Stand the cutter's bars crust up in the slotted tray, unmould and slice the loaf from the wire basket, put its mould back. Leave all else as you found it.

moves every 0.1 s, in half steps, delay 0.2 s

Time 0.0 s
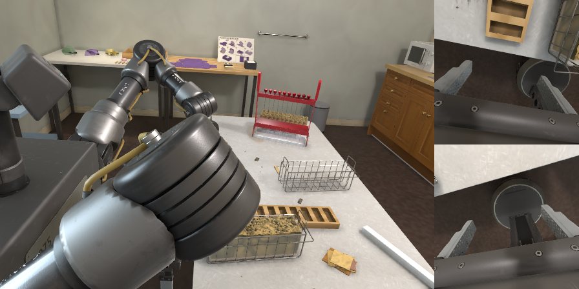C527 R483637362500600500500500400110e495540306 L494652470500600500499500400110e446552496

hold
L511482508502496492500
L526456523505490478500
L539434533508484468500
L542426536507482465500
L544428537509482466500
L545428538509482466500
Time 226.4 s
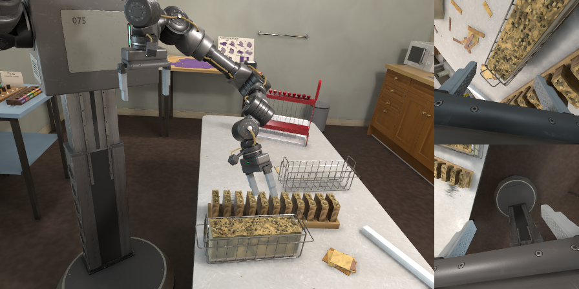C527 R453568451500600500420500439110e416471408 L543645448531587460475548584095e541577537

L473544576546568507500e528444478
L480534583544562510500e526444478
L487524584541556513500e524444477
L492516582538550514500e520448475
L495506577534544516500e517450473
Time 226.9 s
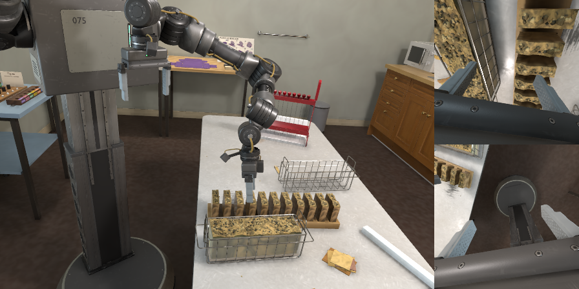C527 R453568451500600500420500439110e416471408 L537655469507599488532509594095e548563532

L497496573533538518500e514452474
L502488567530532516500e512452473
L505482562528528515500e511454476
L510480558524522515500e509458475
L512476554524518515500e507462483
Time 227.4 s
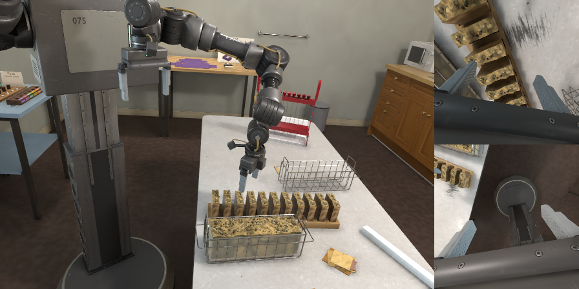C527 R453568451500600500420500439110e416471408 L538654485495599511557494582095e551551526

L514476551520514513500e506464485
L513476543517512511500e505464482
L511476538513510509500e504470488
L509478530512508507500e502478488
L507482524511504506500e501484494
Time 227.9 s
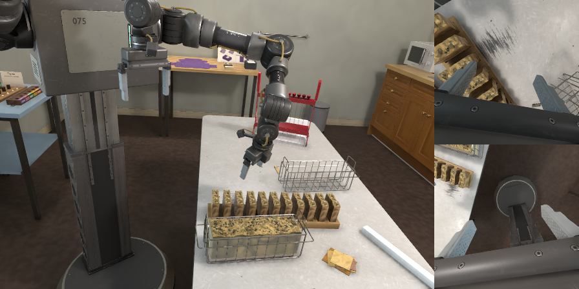C527 R453568451500600500420500439110e416471408 L541648497487595528568488573095e553541522

L507486517507504504500e501484494
L505492512505502503500
L502496505
hold
hold
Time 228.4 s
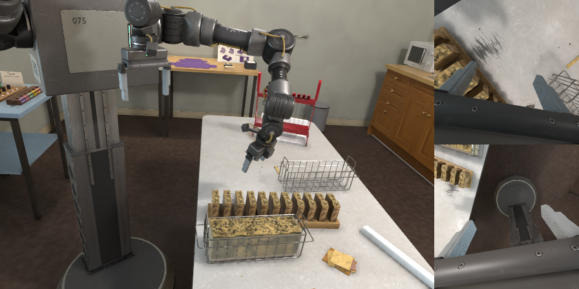C527 R453568451500600500420500439110e416471408 L542645501485593534570486570095e553539521

L498500495500498500508
L497502464496486498500
L495502429492472493500
L496502407490464493500
L496502402490462493500
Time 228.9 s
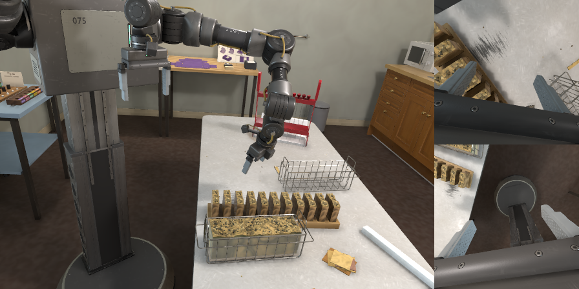C527 R453568452500600500420500439110e416471408 L542646495483594530563486576103e553539518

L493502403490462493500
L494502406491464491500
L494502406491462491500
L497502405490462493500
L496502407490464493500
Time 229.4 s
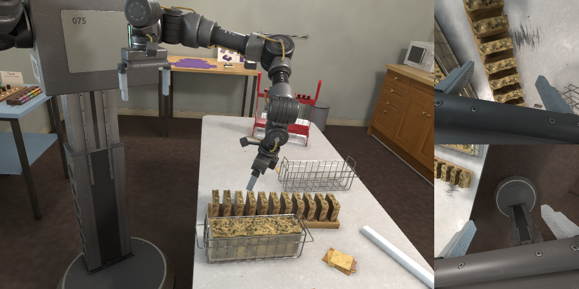C527 R453568451500600500420500439110e416471408 L540646470482597517533489594103e550543507

L496502407490464493500
L497502405490464493500
L497500405490462493500
L496500407491464491500e476508444
L496502414493466492500
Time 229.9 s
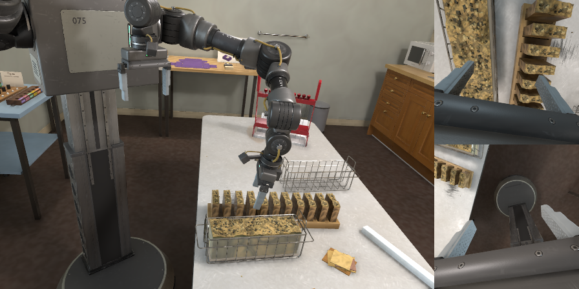C527 R453568451500600500420500439110e416471408 L539647446485599504501496600103e545546496

L497500442494478494500
hold
hold
hold
hold
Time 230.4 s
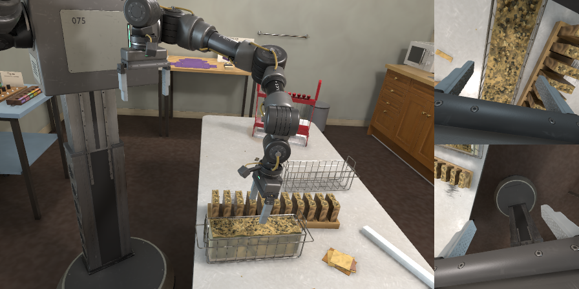C527 R453568451500600500420500439110e416471408 L539647434488599498484500599103e541547489

R511520497508512498494 L500500500500500500500
R523540492517526493500 L499500497
R529550488520532493500
R530550487521534491500
R531548489521534491500
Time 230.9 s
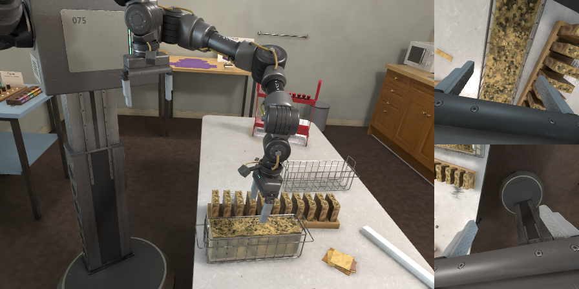C527 R457574450504600508413508451104e417479401 L539647434488599498484500599103e541547489

R530548491521534491500
R532548492521532491500
R531548489520532493500
R532548488520532493500 L500500500
R532546488521532491500
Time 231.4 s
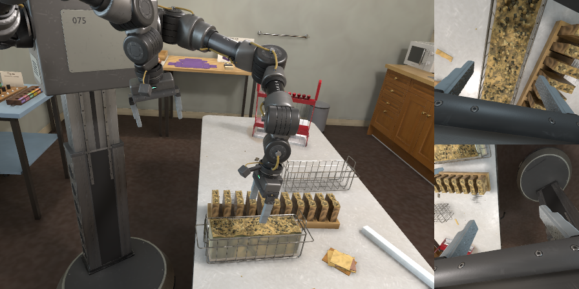C527 R465587448516596523404520481104e417496388 L539647434488599498485500599103e541547489

R531548489521534491500
R533546490519534490500
R531546489519532490500
R532546488521532491500
R532546488521532491500e478572474
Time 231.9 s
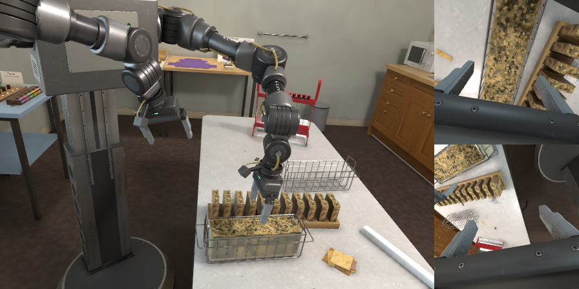C527 R473599445531589533405528513104e413514379 L539647434488599498485500599103e541547489

R532546488521532491500
R533546486520532493500
R533548486520534493500
R533546486521534491500
R532544488521532491500
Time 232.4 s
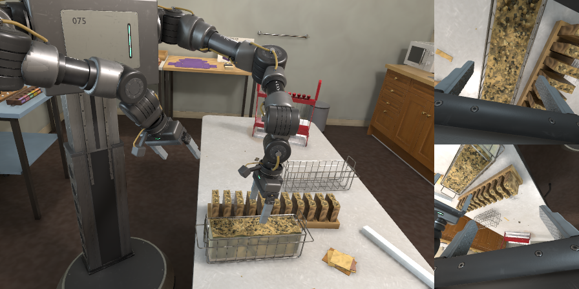C527 R482612441548579537417529547104e407533374 L539647434488599498485500599103e541548489

R533546486521532491500
R531546485521534491500
R531546485519534490500
R531546485519534490500
R532546483521532491500
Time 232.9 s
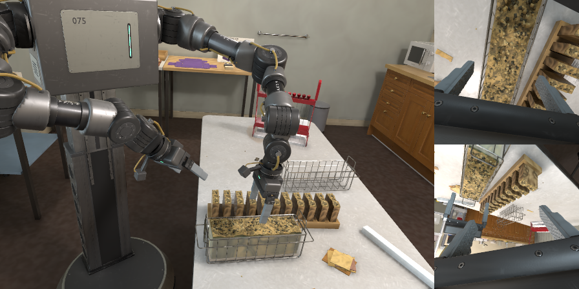C527 R489623438563569535434524571104e401553374 L539647434488599498485500599103e541548489

R532546483521532491500
R532546483521534491500
R532544483521534491500
R532546483521534491500
R532546483519532490500
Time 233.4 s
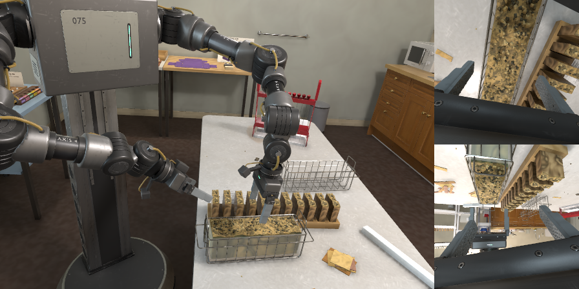C527 R497635433577559526459513590104e395572379 L539647434488599498485500599103e541548489

R531546485518532492500
R529542484518530492500
R519526490513522493500
hold
hold
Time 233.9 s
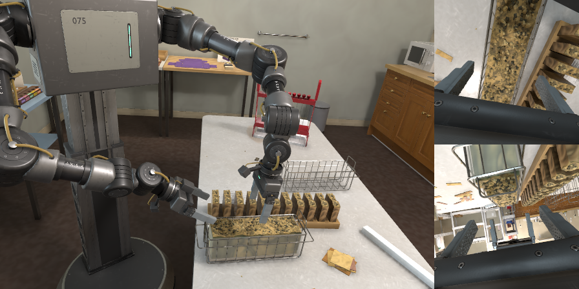C527 R504645429585550514484500599104e393587389 L539647434488599498485500599103e541548489

hold
R500500500
R504506500500500500484 L500502500
R522534501 L501518498
R539562503 L503534499
R534568505500498500500 L504544500
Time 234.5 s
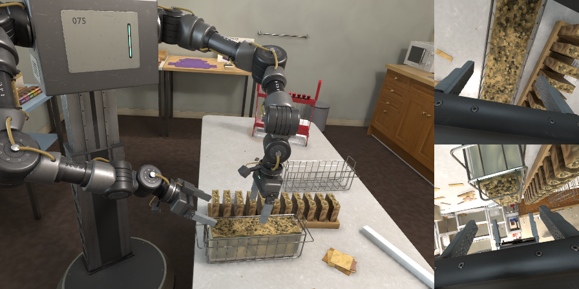C527 R505646429586550513485500599091e395589391 L539647434488599498485500599103e541548488

R517554502 L504542500
R504530500 L501526498
L498510499
hold
hold
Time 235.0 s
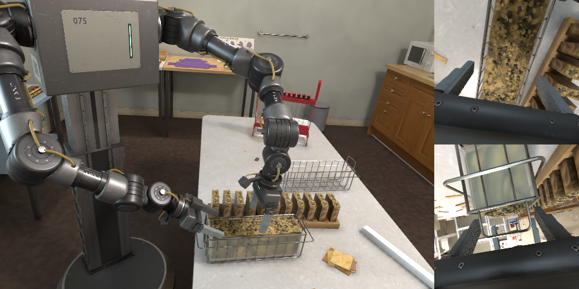C527 R511659429586550514484500599088e400593400 L540656434488599498485500599103e538554486

hold
R500502500
R500504500
R498506499
R500506500
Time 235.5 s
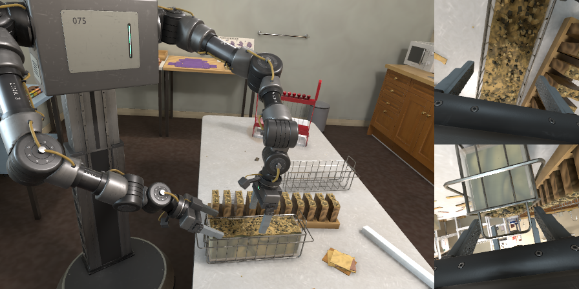C527 R511659429586550514484500599088e400593400 L540656434488599498485500599103e538554486

R500506500
R499506502
R500500500
hold
hold
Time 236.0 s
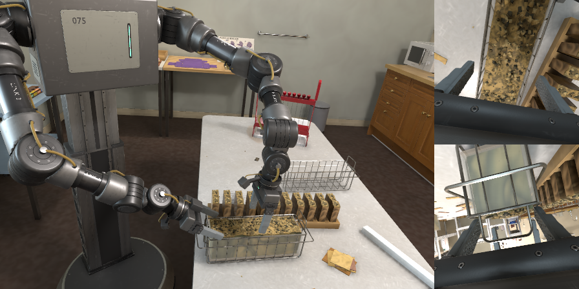C527 R511660429586549513484501599088e400594400 L540656434488599498485500599103e538554486

hold
hold
hold
R498500499500500500478
hold
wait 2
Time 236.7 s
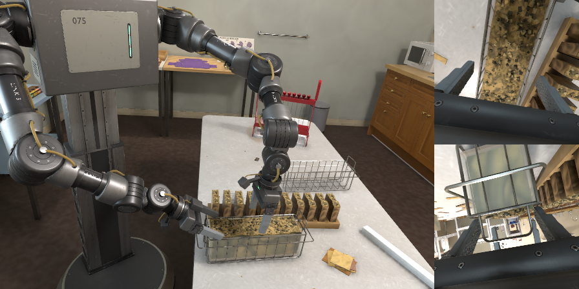C527 R511660429586550514484500599079e400593400 L540656434488599498485500599103e538554486

hold
hold
R503490499500500504500
R504480500500500509500
R506470501499500511500
R508460502500500509500
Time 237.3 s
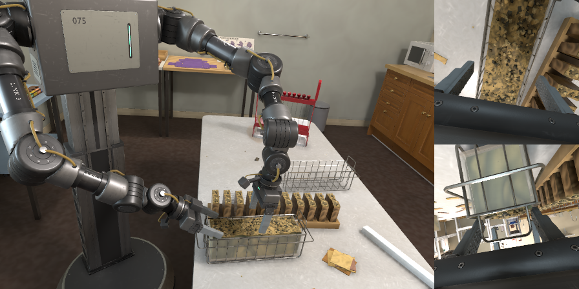C527 R511660429584552513484500599078e401592399 L540656434488599498485500599103e538554486

R505454503500500509500
R503456504498502508500
R499470502
R497482501501500498500
R497488501
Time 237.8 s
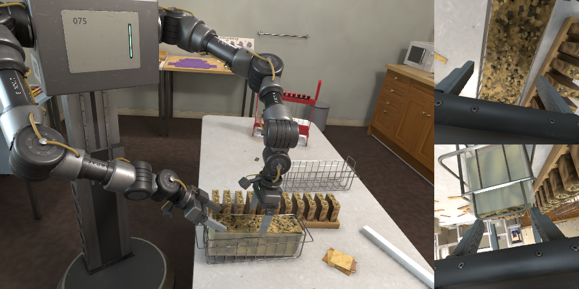C527 R512653430578561512485500599078e405586396 L540656434488599498485500599103e538553486

hold
hold
hold
R497492501 L497508501
L497520501
L497526501
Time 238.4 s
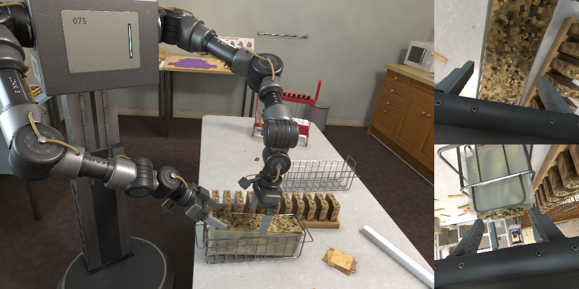C527 R512652430579561512485500599078e404586395 L540657434488599498485500599103e538554486

L497524501
L499514502
L499506502
hold
hold
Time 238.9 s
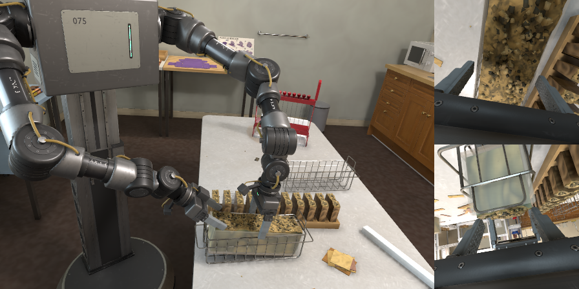C527 R512652429579561512485500599078e404586395 L540662434488599498485500599103e536557485

hold
hold
hold
R496490503 L497496501
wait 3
L496498503500500500472
hold
hold
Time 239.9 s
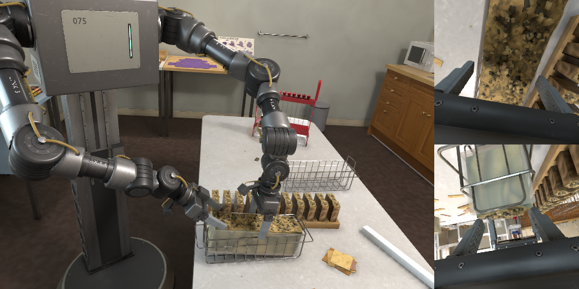C527 R512652430579561512485500599078e404586395 L540661434488599498485500599103e536557485

hold
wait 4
R497498501501500498526 L499496502
L499494502
L499492502
R491498500 L500486500500500500500
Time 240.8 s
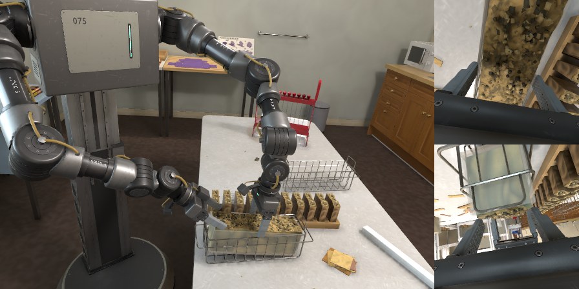C527 R512652430579560512485500599079e404586395 L540662434488599498485500599090e536557485

R470474497 L497482501500500496500
R443446492 L496480500500500491500
R418444488 L494476499501500489500
R400456487 L492470498501500489500
R392466485 L493460496501500489500
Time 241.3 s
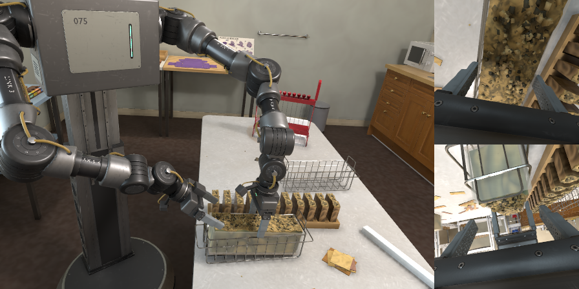C527 R506645428579560512485500599104e396583387 L540662434493600499485500599090e537557485

R400470487 L495452497500500491500
R433482493 L496428498
R470494500 L497420501
L500418500
L499422502
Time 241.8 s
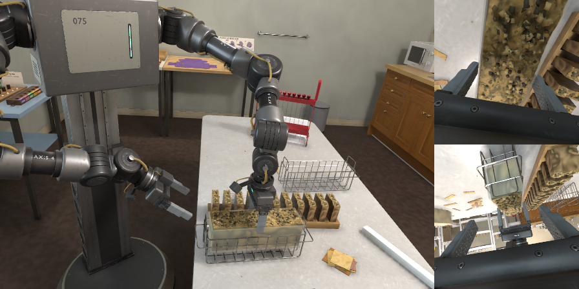C527 R486638425579560512485499599104e380580378 L539654434500600500484500599090e539550486

L497412501
L495402497
L494398499
L494402499e511432508
L496430503e508444507
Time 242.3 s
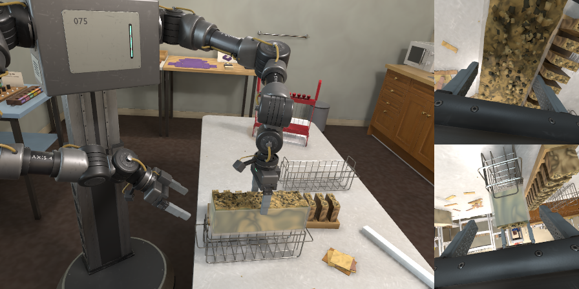C527 R486638425579560513485499599104e380580378 L539636434500600500484500599090e543539489

L497462501e503466499
hold
hold
hold
hold
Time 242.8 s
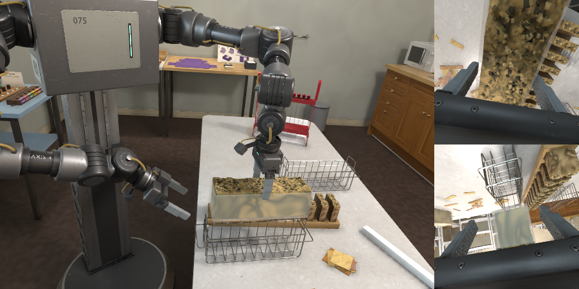C527 R486638425579560512485499599104e380580378 L539627434500600500485500599090e544533489

hold
R494496503 L494478503
R492496502
L495480502
hold
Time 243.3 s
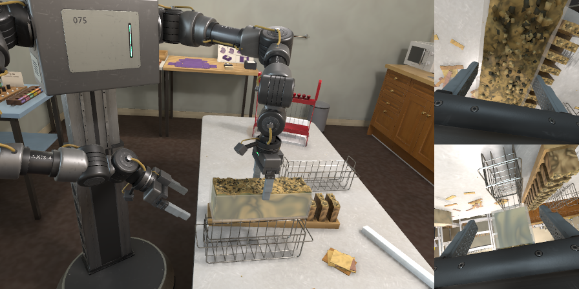C527 R485638425579560512485499599104e380580378 L539626434500600500484500599090e544533490

hold
B499500499
B494500495
B485500488
B475500480
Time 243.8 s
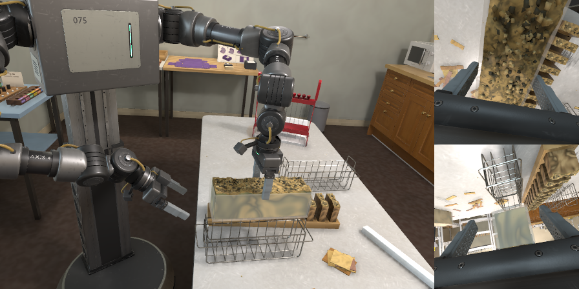C527 R485638425579560512485499599104e379580379 L538627434500600500485500599090e543533490

B467501473
R487492507498500499500 L486476506 B459501467
B451502462
B444502457
L496480503 B439503451
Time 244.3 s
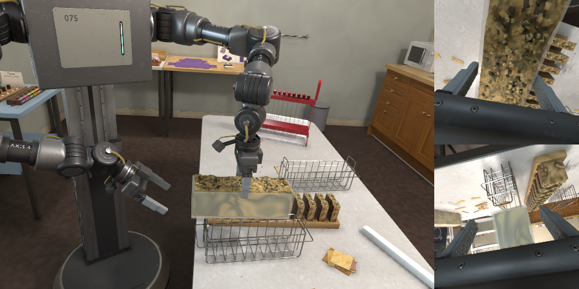C527 R465638432580560504495500600104e356580396 L519627435500600500495500600090e530533490

B434503448
B431504445
B427504443
R495496504 B426504442
B427504444
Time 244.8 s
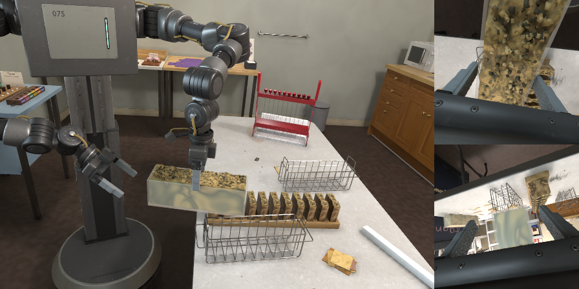C527 R431638449579560488515500599104e316580435 L484627441500600500515500599090e506533493

B428504444
B430504446
B433503448
B438503452
B444503455
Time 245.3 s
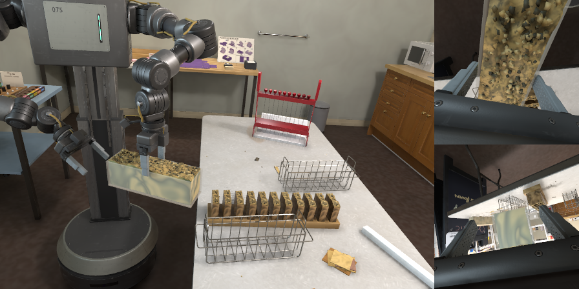C527 R400638475575560473534500594104e285580484 L450626457500600500534500594090e482533503

B451502461
L500486500 B458502468
R503500499 B465501474
B474501480
L502484501 B482501487
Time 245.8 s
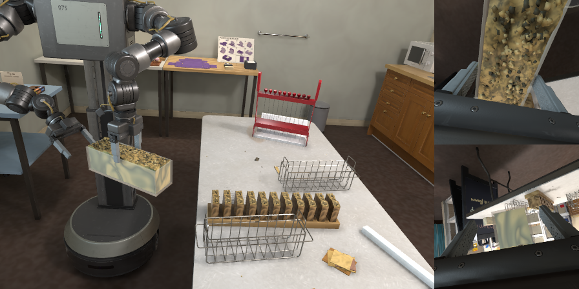C527 R381638496570560463547500588104e269580521 L429626471500600500547500588090e467533512

R499500502 B492501493
B497501497
L501486498 B496501496
B493501493
B489501491
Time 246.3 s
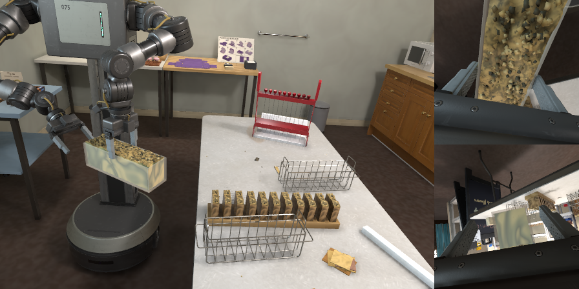C527 R379638501569560461549500587104e267580528 L426627474500600500549500587090e465533515

B485501489
B481501488
B478501487
B474501485
B471501484
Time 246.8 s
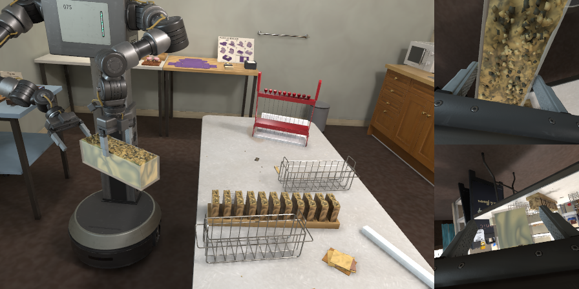C527 R373638509568560458553500585104e263580542 L419626480500600500553500585090e460533518

B467501481
B464501480
L496478507 B461501477
B458501475
B455501472
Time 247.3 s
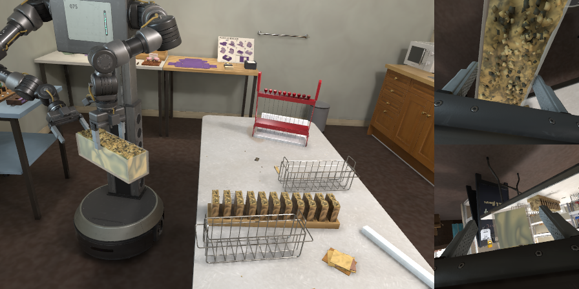C527 R365638525564560452560500580104e258580568 L408626493500600500560500580090e452533528

B452501470
R499496506 L499482506 B449501468
B445501465
L498480508 B443501462
R499496506 B440502459
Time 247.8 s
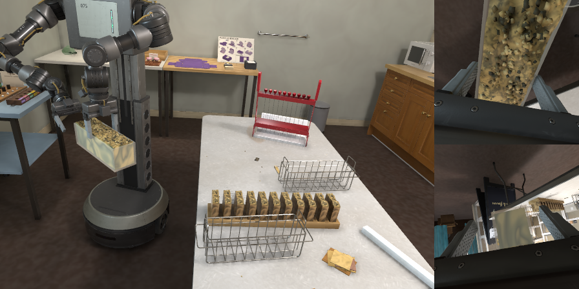C527 R356638551558560445569500572104e255580605 L395627513500600500569500572090e443533543

B438502457
B437502457
B433502454
B432503452
L500482504 B429503450
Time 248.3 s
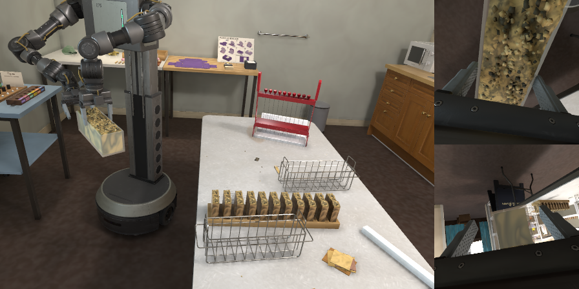C527 R348638588547560436581500559104e257580654 L380627545500600500581500559090e433533563

B428503450
B427503449
B426504447
B425504447
B422504447
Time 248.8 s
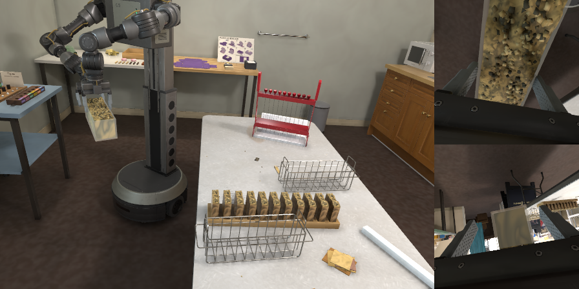C527 R346638625536560429589500545104e269580710 L370626577500600500589500545090e425533588

B421504447
B422504447
B420504445
B421504446
R501498503 B420504445
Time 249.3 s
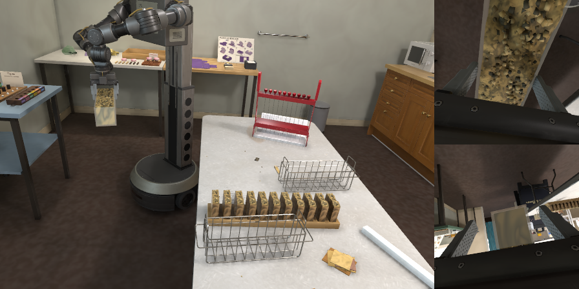C527 R352638668521560423596500526104e293580767 L367626616500600500596500527090e423533617

B419505444
B421505445
B421505447
B420504448
B422504448
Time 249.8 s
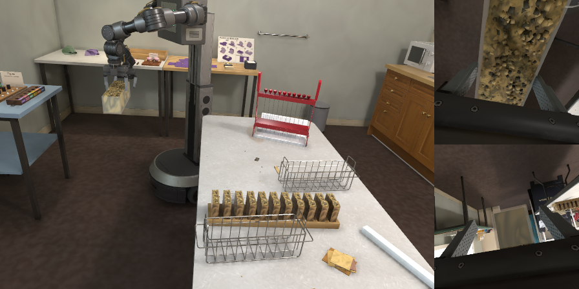C527 R367638711505560420600500506104e330580820 L370626657500600500600500506090e425533646

L504482500 B422504448
B423504448
B425504450
B425504450
B427504452
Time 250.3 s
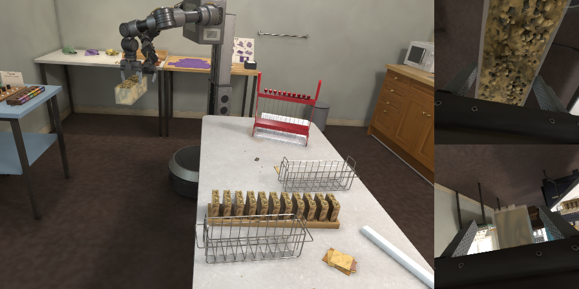C527 R389638748489560421599500486104e374580862 L382626694500600500599500487090e434533673

B429503454
B431503455
B433503456
B434503456
R504498502 B437503459
